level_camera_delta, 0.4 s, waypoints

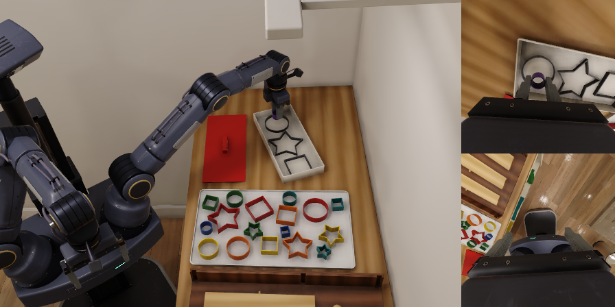R -378 1047 607, 0 100 0, -85 0 -53, 110. L 68 1294 1354, 0 100 0, 38 0 -92, 29. Base. Camera 1358, -6 74 67, 100 8 0

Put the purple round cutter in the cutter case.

R500500500 L500520500500500500495 B500500500
